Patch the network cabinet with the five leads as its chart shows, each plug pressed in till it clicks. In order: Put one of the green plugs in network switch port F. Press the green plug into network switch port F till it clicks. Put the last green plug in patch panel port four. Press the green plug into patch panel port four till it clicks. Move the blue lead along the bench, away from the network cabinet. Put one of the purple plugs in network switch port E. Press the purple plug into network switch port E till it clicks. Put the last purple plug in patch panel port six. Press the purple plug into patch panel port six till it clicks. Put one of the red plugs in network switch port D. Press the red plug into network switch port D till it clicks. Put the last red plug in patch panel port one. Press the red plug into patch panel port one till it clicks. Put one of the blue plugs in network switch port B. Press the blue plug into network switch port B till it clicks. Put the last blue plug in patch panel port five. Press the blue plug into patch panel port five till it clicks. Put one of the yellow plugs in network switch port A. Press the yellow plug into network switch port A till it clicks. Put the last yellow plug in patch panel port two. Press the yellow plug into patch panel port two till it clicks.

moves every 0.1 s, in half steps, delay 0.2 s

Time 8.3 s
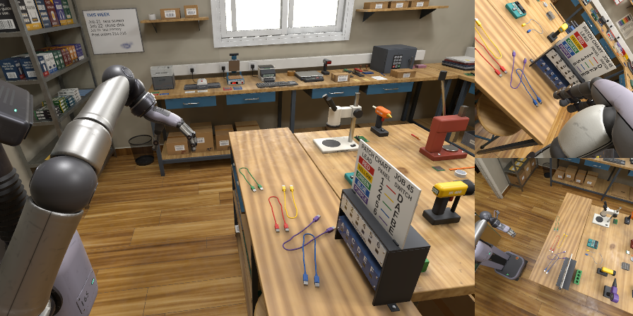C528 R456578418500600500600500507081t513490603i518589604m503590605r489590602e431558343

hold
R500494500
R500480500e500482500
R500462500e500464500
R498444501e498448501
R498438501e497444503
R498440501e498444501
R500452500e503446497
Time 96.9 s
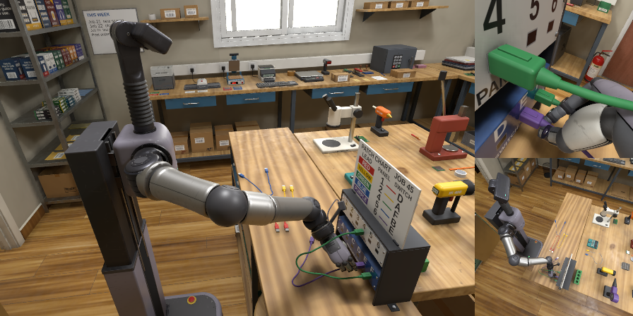C528 R575664392557582505510500400000t510534604i514545606m506537553r492535547e492596378

R498498501t503490500i499510499m500499509r500498507
R497496499t502488501i499511499r500499507
R496492500500498500500t501489500i499512499
R485482501500496500500t500495501r500500502
R479470508500492500500t500499500i500502500
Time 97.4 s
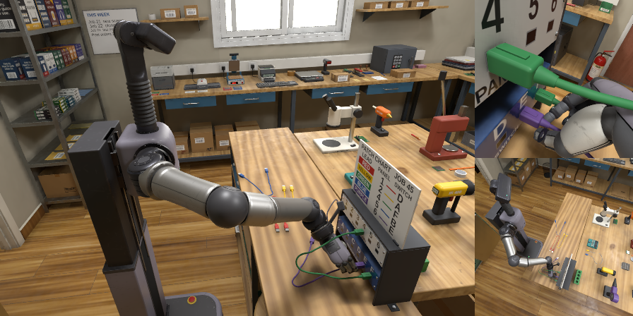C528 R575664392557582506511500401005t512526604i513552605m506536561r492534554e491596376

R473466525499480498500i500499501
R472472545499466498500
R472490568500452500500e475502473
R474504584500444500500i500499500e482506481
R470518598500438500500
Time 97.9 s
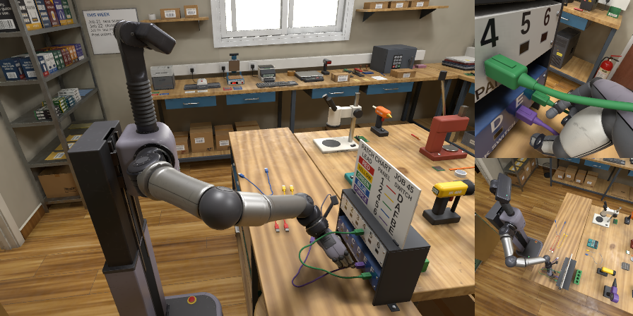C528 R571659395556582512521500402013t513522604i513558605m506536562r492534556e487593372

R464524605500434500500
R459526598500434500500
R456526582500434500500
R458526565500436500500
R461526551500440500500
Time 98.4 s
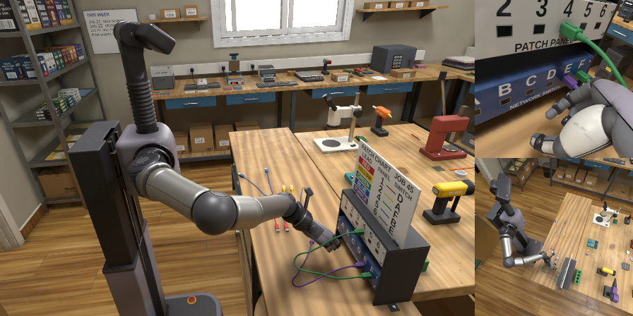C528 R565662415546582534561500420013t513522604i513557605m506536562r492534556e484594369

R466528540500448500500
R473532536500456500500
R481536530501468502500
R491536522500478500500
R497526514
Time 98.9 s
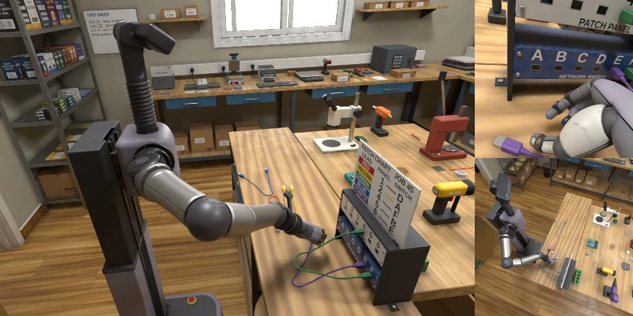C528 R556669427528582550588499452013t513522604i513557605m506536562r492534556e481596366

hold
hold
hold
R502508512
R508516521
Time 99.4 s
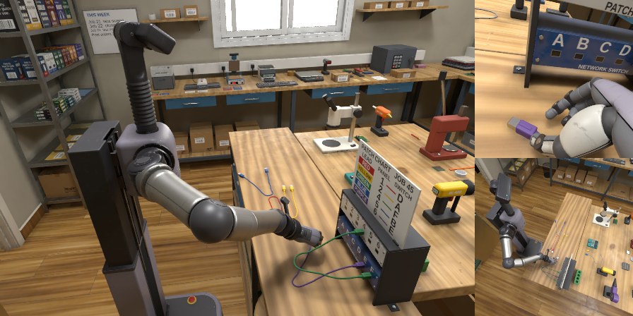C528 R555674429523582552592499461013t513522604i513557605m506536562r492534556e483598367

R509524524
R508526521500498500500
R504524511
R500522504e504518505
Re501518502
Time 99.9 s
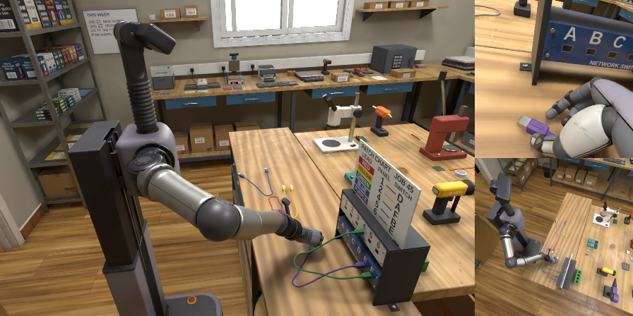C528 R557678433523582553592500461013t512522604i513557605m506536562r492534556e486600370

R498506501
hold
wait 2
Rt499504500i500495500
hold
Ri500494500
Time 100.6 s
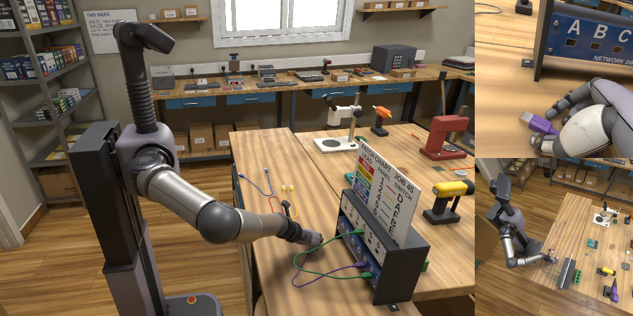C528 R557679433523582553592499461012t513522604i513557605m506536562r492534556e486602371

Rt499504500i500493500
Rt499504500i500493500
Rt500504500i501492499
Ri501492499
Rt501507498i502489497r500500499
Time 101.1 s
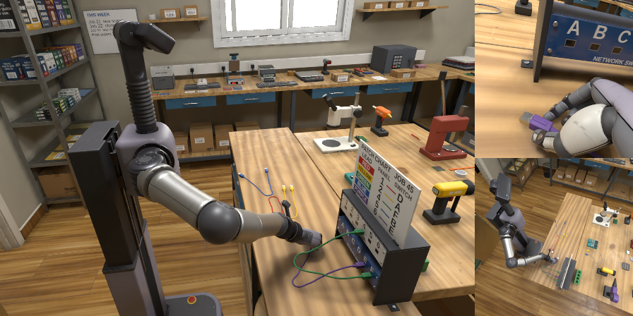C528 R557679433523582553592499461005t513526605i513552607m506536562r492534556e486602371

Rt501514495i503483493m500500498r500500497
Rt501520492i504478490m500500497
hold
Rt501520492i504478490m500500497r500500498
Rm500500497r500500498
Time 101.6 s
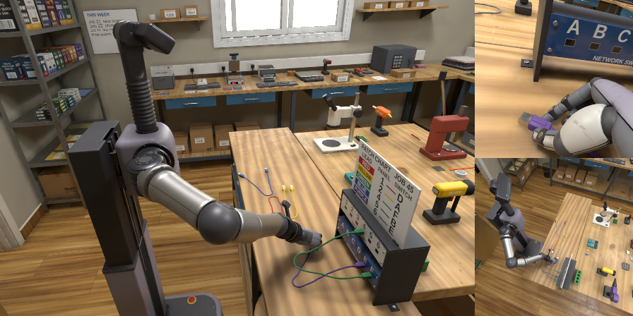C528 R557679433523582553592499461002t514527604i514548606m506537560r492534553e486603371

Rr500500498
hold
Rm500500497r500500498
R498500501
R497484499501502502500
R497464492501506502500m500501498r500501498
R499436481500512500500t501517494i503481492
R500416470500518500500t501511497i502487496
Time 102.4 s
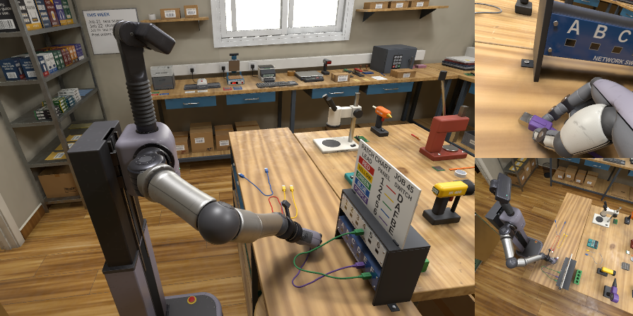C528 R557679433523582553592500461002t513528604i513548606m506537554r492534549e486602370

R503404461498526501500t501510497i501489496r500501499
R506398453498532501500
R508396448498538501500t503511497r500501499
R510396445498542501500e470470481
R512396446498546501500t502512497i502488496e479470491
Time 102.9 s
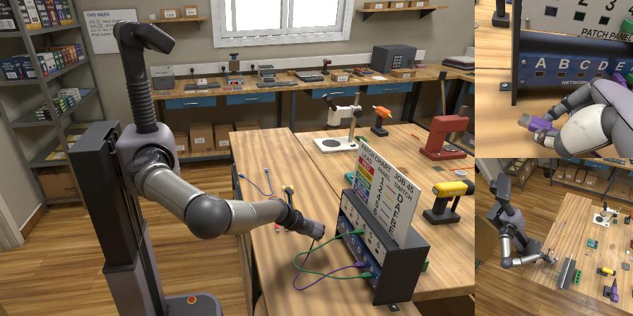C528 R558663426530582549586500448003t512527604i513549606m506538553r492535547e481594366

R519398446499550503500t502514495i502486495e489472498
R523404442499554503500t502516494i503484494
R527412435499558503500t502518494i503482493
R528430421496560501500t502515495i503484494
R530448408498558501500t502517494i502482492
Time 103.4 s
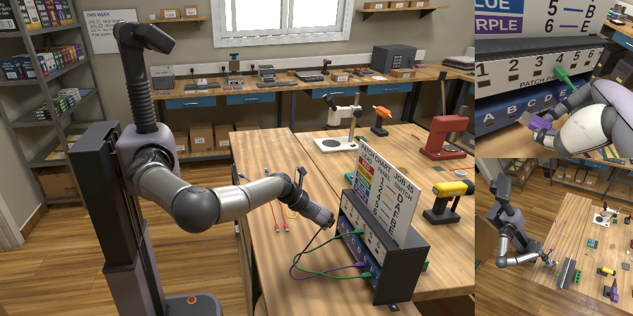C528 R561641414543583536564500423003t513528604i513549606m506538553r492536547e476587364

R529472400498554501500t502515495i501483493
R528494398499550503500t502510497i499489496
R524518408498542501500
R521534424498532501500
R515544450498520501500
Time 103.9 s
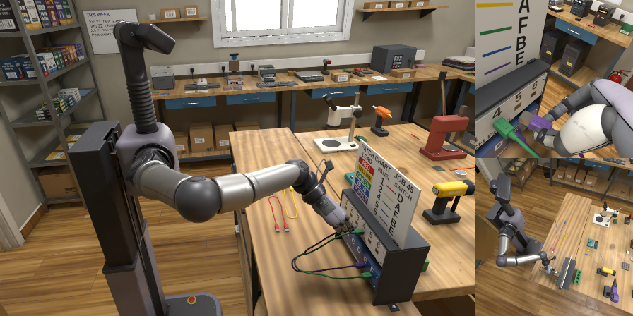C528 R568632394553583515527500404003t514527604i513549606m506538553r492536547e478583366

R513544472500512500500
R507532489
R501516497
hold
hold
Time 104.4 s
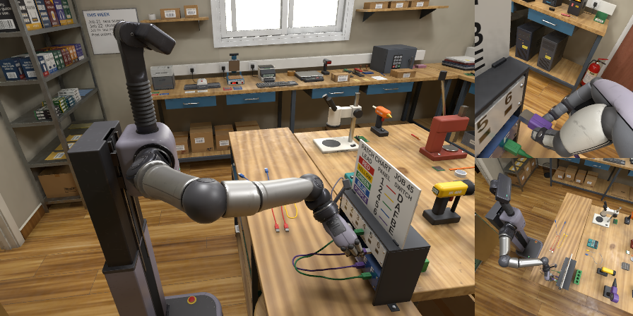C528 R572640382554584506512500401003t515527604i513549606m506538553r492536547e481585368

Rt499511497
hold
R503498503496498501500
R508496504492494503500
R514496503491490503500
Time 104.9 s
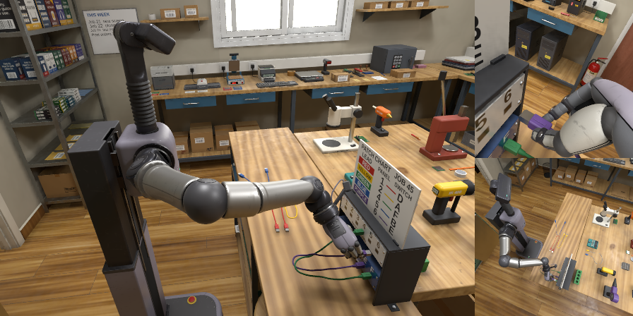C528 R572641382554584506511500401004t514527605i513549606m506538553r492536547e481585368

R517496505489488504500
R516496503490488502500
R514498503
R512498504
R510498505
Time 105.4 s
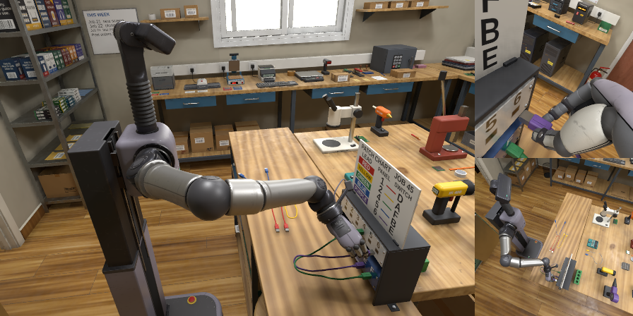C528 R574640382552585504518495402004t514527605i513549606m506538553r492536547e483585370

R510498505
R510498505
R511498507
R514496508500500500500t501512496i502488496
R514498510t502514495i502486495
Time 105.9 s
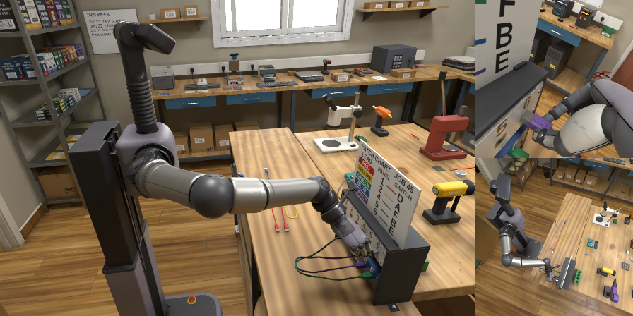C528 R577640382552585504519493402003t513527605i513549606m506538553r492536547e484585371

R512498508t503515495i503483494
Rt504516494i504481492
Rt504518493i504479491
Rt504519493i504477490
hold
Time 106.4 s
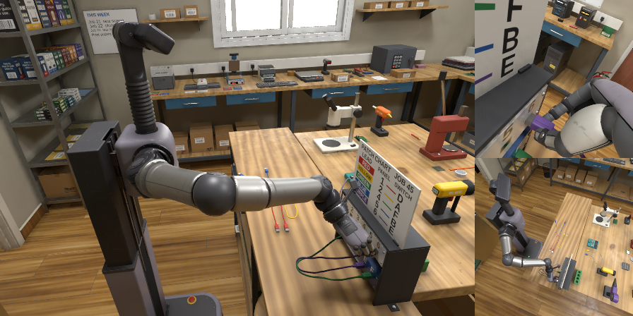C528 R578640383552586504519493402002t512529604i513550606m506538553r492536547e486585373

Rt503515495i503483494
R501498504t501505498i500494498
R499498503t500499500i499501500
R498498501t500498500i499502500
Rt500497500i500503500
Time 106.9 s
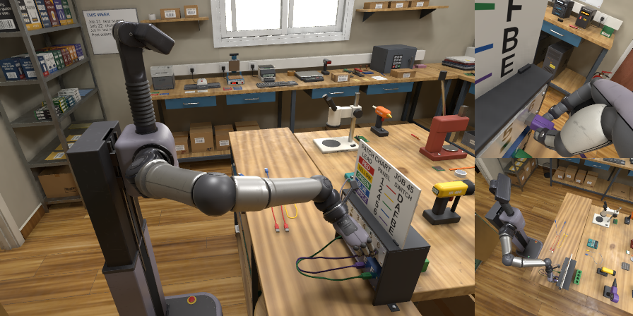C528 R578640383552586504519493402003t512529604i513550606m506538553r492536547e486585373

R493500498503502497500t500496500i499503499
R487500499505506496500t501493500i500506499m500498503r500499504
R482502496509508495500t501496500i500505499m500499506
R480502499508508493500t501499500i500503499m500500504r500499504e487512483
R480502499508508493500m500500503r500499505
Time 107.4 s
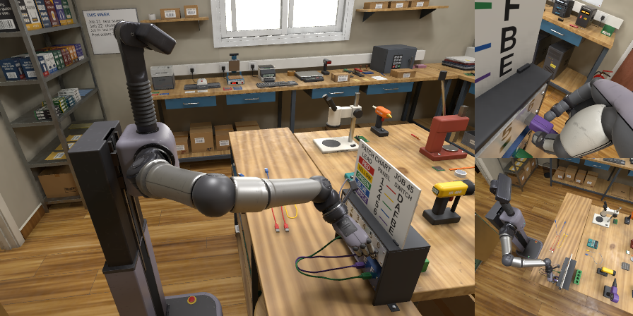C528 R578640382553585505518494402010t512523604i512554606m506537553r492536547e485585371

R480502499508508493500i500499500m500500502
Rr500499504
R492500501m499500502
hold
R499498503500502500500m500500502
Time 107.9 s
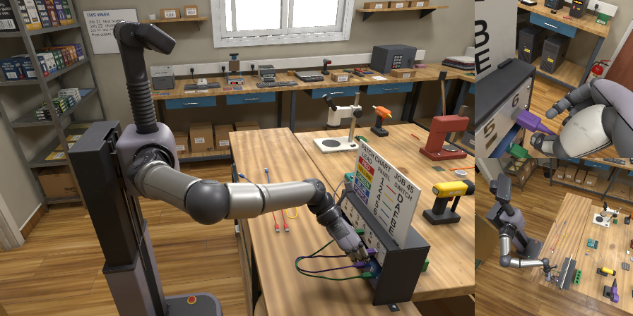C528 R574641382557582507512500401012t513522604i513557605m506536559r492534554e482587368

Rm500500502
hold
hold
Rt500504500i500495500
hold
Ri500495500
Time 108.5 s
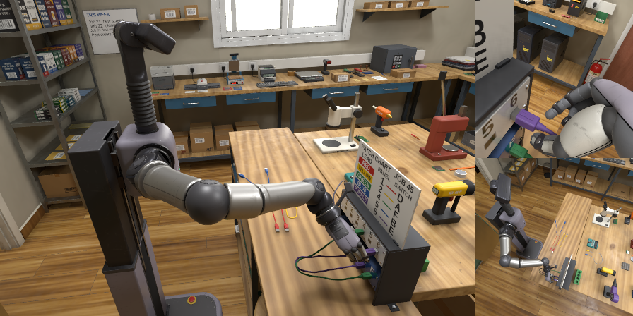C528 R574641382557582506511500401012t513522604i513557605m505536562r492534555e482587368

Rt500503500i501495500
Rt500503500i501495500
Rt500503500i501495500
Rt499504500i500495500m500500501
Rt500504500i500495500
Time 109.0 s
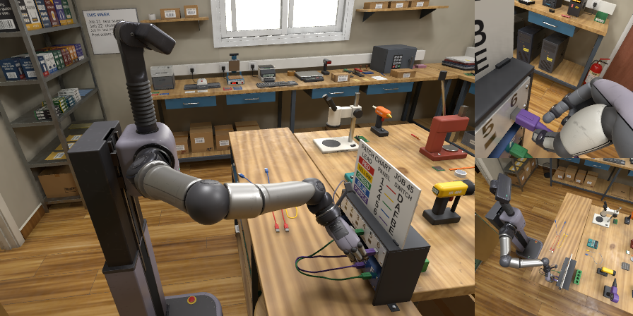C528 R574641382557582506511500401004t513527604i513550606m505536562r492534555e482587368

Rt500499500
Rt501505498i501493497m500500499r500500499
Rt501511496i502489495m500500497r500500497
Rt502517494i503485493
R501498502i503485494m500500497
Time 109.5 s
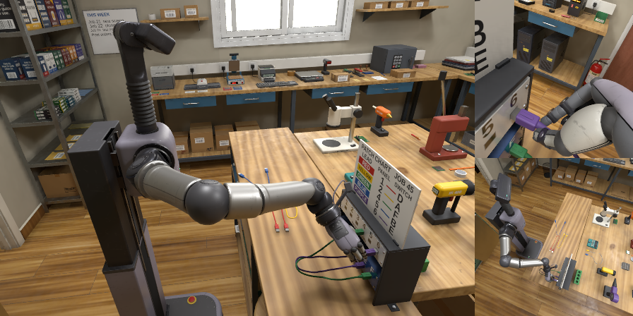C528 R574641382557582506511500401000t513528604i514545606m505536562r492534555e482587368

R504498505t502516495m500500497r500500498
R507498508i503484493r500500498
R510498509t502517494i503483492m500500497r500500498
R514498510r500500498
R517500511m500500497r500500498
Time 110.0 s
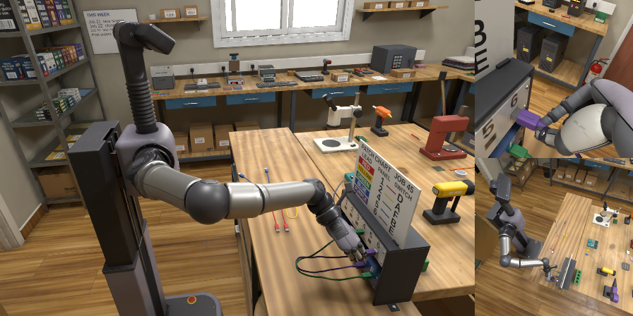C528 R574641382557582506511500401000t512530604i514545606m505536558r492534551e482586369

R517500513r500501498
R520500514
R523500515m500501499r500501499
R525500516
R528500517
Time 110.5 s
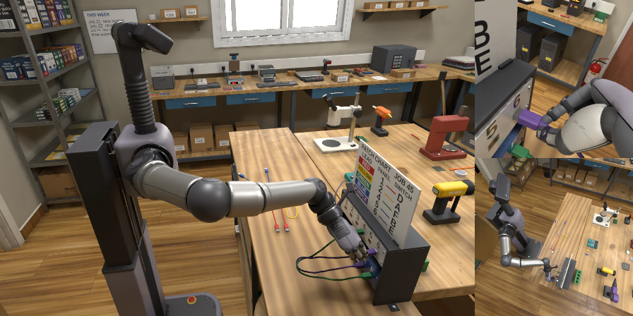C528 R575641382557582506510500401000t511532604i515546606m505536554r492534549e484586370

R530500517m500501499r500501499
R530502519
hold
hold
hold
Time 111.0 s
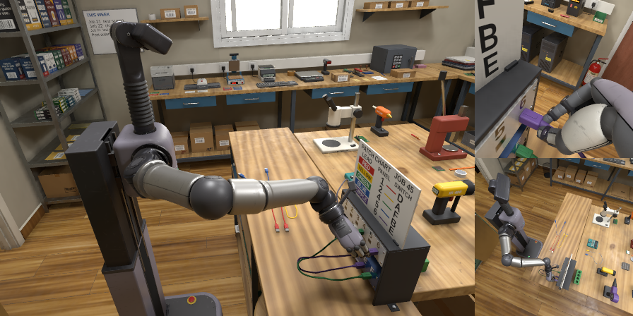C528 R576641383557582505510500400000t511532604i514547606m505538553r492536547e486586372

R511500507t504512496i503483493m500500501
R500498500t503503499i501493497m500500503r500499503
R497500499t502493501i500505499m500497506r500498506
R498500501t502490501i499510500m500499508r500498506
R496500501t501490501i499511500r500499505
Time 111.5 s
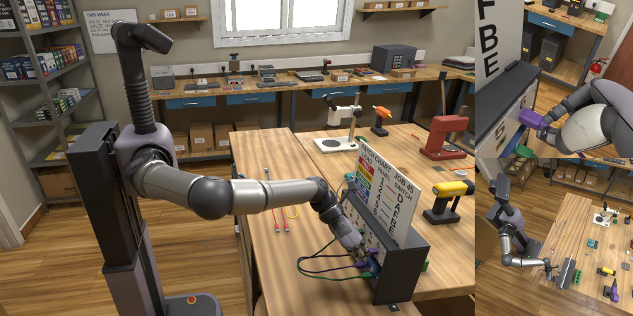C528 R576641383557582506510500401000t511531604i513547606m505538555r492535549e485586371

R493498498i499510499r500500503
R484482502t500498500i500503500
R476466509500504500500m500500501
R462454531500510500500i500498501
R452454554500520500500i500498500
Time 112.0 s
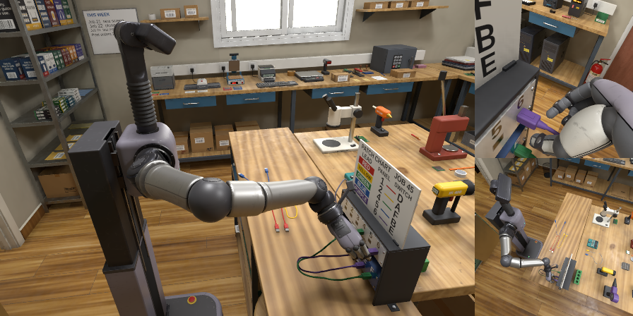C528 R575640383557582506511500401014t512522605i513558605m505537562r492534555e483586369

R441468584500530500500
R434484603500538500500
R430504617498546501500e556484571
R431520624498550501500e566488593
R431536626499556503500e569484617
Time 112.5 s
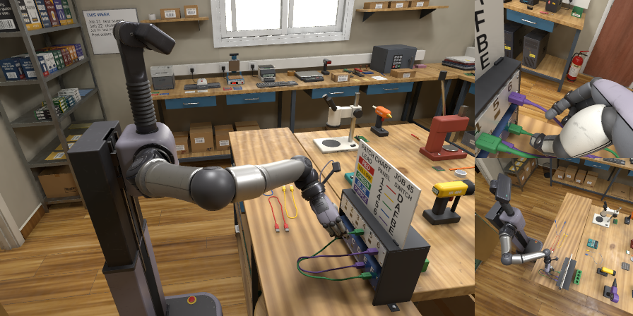C528 R564633396558582496493500400012t512522605i513556605m505537562r492534555e485581373

R433548625501560502500e564478638
R436556620500562500500e555484650
R436564615500564500500e544496654
R438568610500564500500e533510652
R438572608500562500500e521522650
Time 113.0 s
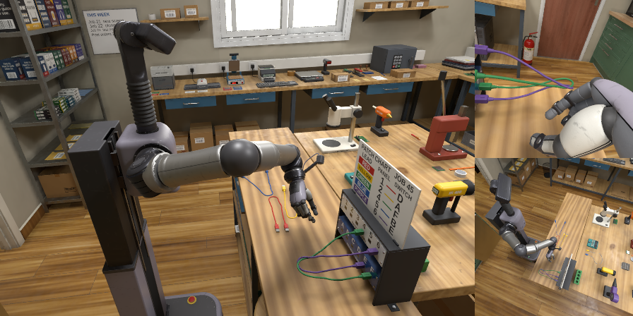C528 R550642421551582473453500412012t512522605i513556605m505537562r492534555e498577397

R438572608500558500500e511534639
R437572606500554500500e502546627
R439570601502550499500e499558607
R442568592502544499500e498568580
R450564578503536501500e496570559
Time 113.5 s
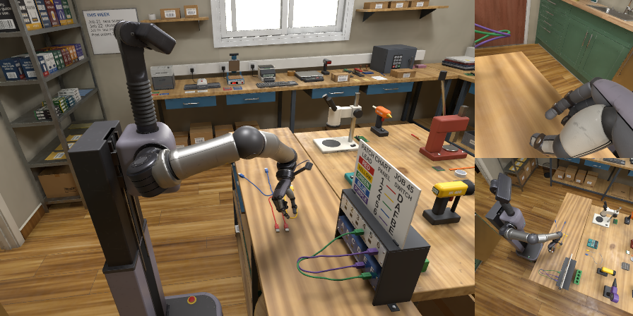C528 R537657443535581454420500440012t512522605i513556605m505537562r492534555e503582428

R458560560501530502500
R472556540501522502500
R480548522500514500500
R490532508
R494516502
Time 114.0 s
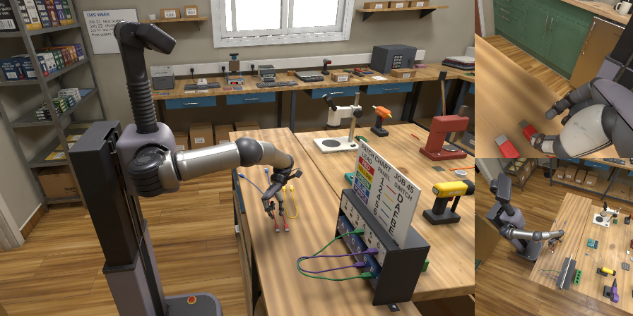C528 R528670457522582447408499461012t512522605i513556605m505537562r492534555e503597442

hold
hold
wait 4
R499498498
hold
hold
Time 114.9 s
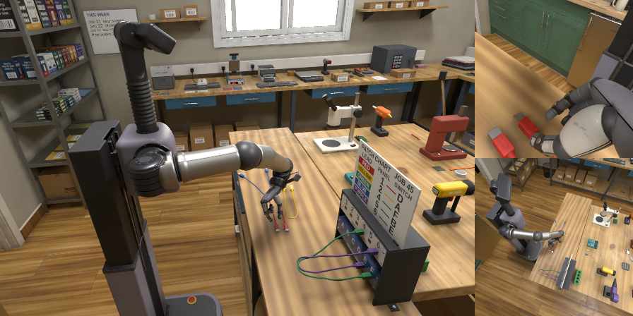C528 R528674458522582447407500462012t512522605i513556605m505537562r492534555e502600443

hold
hold
R500498500500508500500
R501498497500516500500
R502498495500528500500
R504500492500534500500
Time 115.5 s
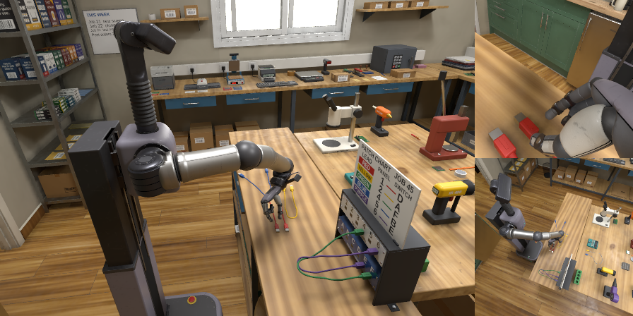C528 R528674457521582446407500464012t512522605i513556605m505537562r492534555e502600443

R507502491500540500500
R507504489500540500500
R505514485500532500500
R503522484500522500500
R500528487
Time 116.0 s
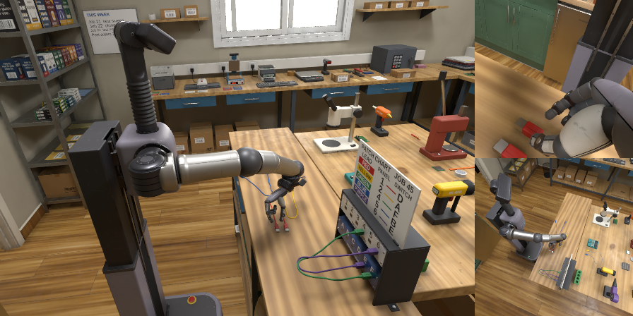C528 R529674455506582443401500489012t512522605i513556605m505537562r492534555e503605441

R499524492
R499520496
R498514501
hold
hold
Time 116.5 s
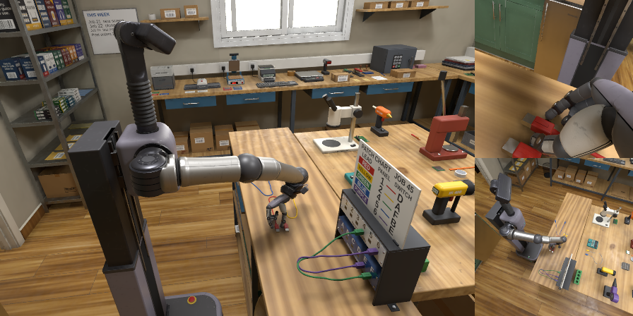C528 R529679453502582443400499496012t513522605i513556605m505537562r492534555e502610440

hold
R498504501500500500500t499504500i500496500
Rt499505500i500495500
hold
Rt499506500i500493500
Rt499505500i500493500
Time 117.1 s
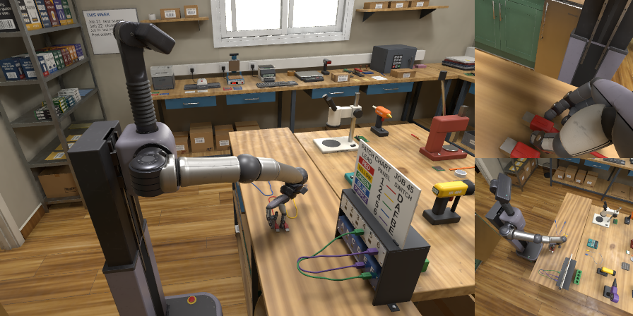C528 R529679453502582442400500496009t514525605i513555606m505537562r492534555e502611441

Rt499505499i501492499
Rt499502500i501491499
Rt500508497i502488496m500500499
Rt501515495i503481493m500500497r500500498
R501504497t502521491i504477489
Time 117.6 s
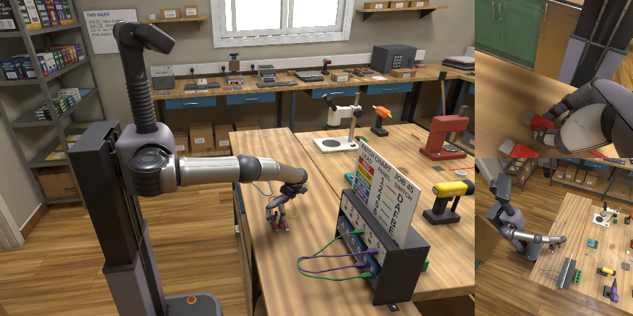C528 R529679453502582442400499496003t513528605i513552607m505537562r492534555e502611441

Rt501520492m500500497r500500497
Rm500500497
Rr500500498
hold
Ri504479491m500500497r500500498
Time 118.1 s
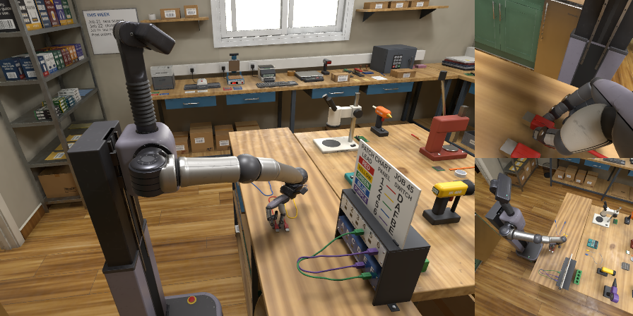C528 R529679453502582442400500496002t514529605i513550606m505537558r492534552e502611441

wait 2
R500486504500494500500m500500498r500501498
R501468508500486500500
R502456516500472500500t501517494i503482493m500501498r500501498
R503456520500460500500t501511496i502487496r500501498
R506466523500450500500t501510497i502489497
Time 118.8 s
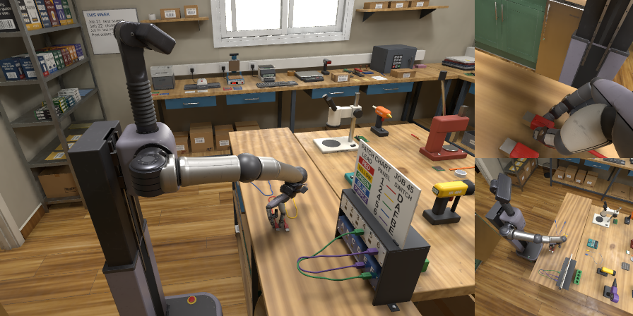C528 R529678454503582443400499493002t513529605i513550606m505537554r492535549e502609441

R510474520500444500500i502489496r500501499
R513482512500442500500
R515486505502440499500
R517490494502440499500
R518490485502438499500
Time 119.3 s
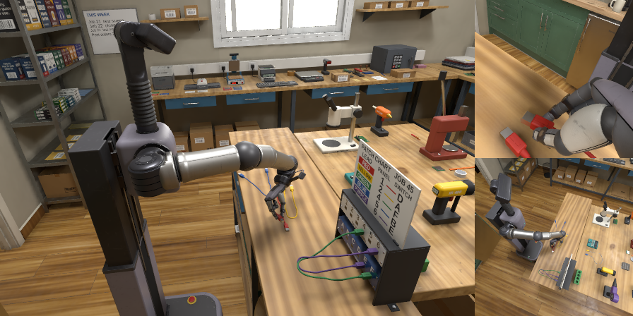C528 R532671458523582447409499459003t513528605i513550606m505538553r492536547e502600444

R521492471500438500500
R521492460501438502500
R526492448501440502500e502440459
R528492438501440502500t501512496i502488496
R531492427501440502500
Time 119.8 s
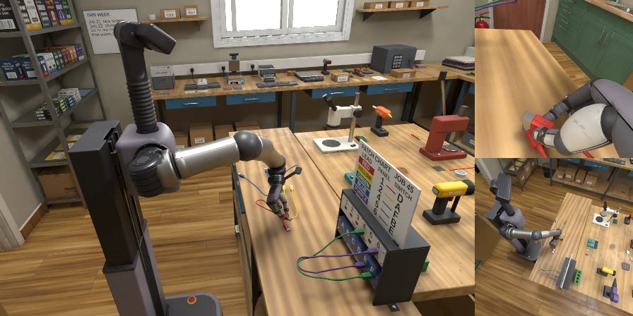C528 R537669454543582463436500424003t513528605i513550606m505538553r492536547e502590440

R533492417501440502500t501511497i502489497
R539490409501440502500
R542490401501440502500
R546488400501442502500t501511496i501487495
R551486400500446500500i501488496
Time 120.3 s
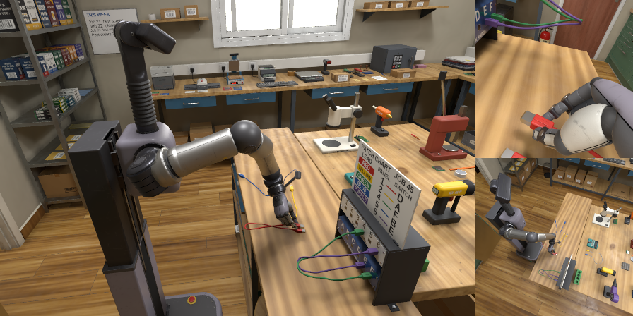C528 R544668439554583486475500403003t513529605i514550606m505538553r492536547e502578427

R559480406500454500500i501489496
R568476413500462500500
R575472421t501511497
R575472427498492501500
R563478428498504501500
